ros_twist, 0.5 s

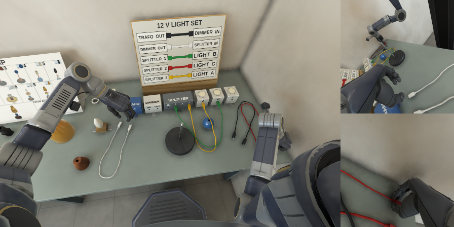R 312 -513 15, 1 0 -100, -21 -98 0, 7, tips 15 34 124, 24 54 125, 7 58 125, -10 40 64, -22 40 58. L 479 140 126, 0 0 -100, 35 94 0, 28, tips 15 -25 125, 24 -68 126, 6 -69 125, -10 -40 66, -21 -39 60. Base. Camera 103 -10 688, 54 -8 -84, -14 -99 0

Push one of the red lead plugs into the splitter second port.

right_twist: {linear: {x: 0.019, y: 0.007, z: 0.142}, angular: {x: -0.08, y: 0.01, z: 0.18}}
right_gripper: {position: 0.000}
right_thumb: {thumb_x: -0.001, thumb_y: 0.002, thumb_z: -0.001}
right_index: {index_x: -0.002, index_y: -0.003, index_z: -0.001}
right_middle: {middle_x: -0.001, middle_y: -0.002, middle_z: 0.000}
right_ring: {ring_x: 0.000, ring_y: 0.000, ring_z: -0.009}
right_little: {little_x: 0.001, little_y: 0.000, little_z: -0.006}
left_twist: {linear: {x: 0.000, y: 0.000, z: 0.000}, angular: {x: 0.00, y: 0.00, z: 0.00}}
left_gripper: {position: 0.029}
left_thumb: {thumb_x: 0.000, thumb_y: 0.000, thumb_z: 0.000}
left_index: {index_x: 0.000, index_y: 0.000, index_z: 0.000}
left_middle: {middle_x: 0.000, middle_y: 0.000, middle_z: 0.000}
left_ring: {ring_x: 0.000, ring_y: 0.000, ring_z: 0.000}
left_little: {little_x: 0.000, little_y: 0.000, little_z: 0.000}
cmd_vel: {linear: {x: 0.000, y: 0.000}, angular: {z: 0.000}}
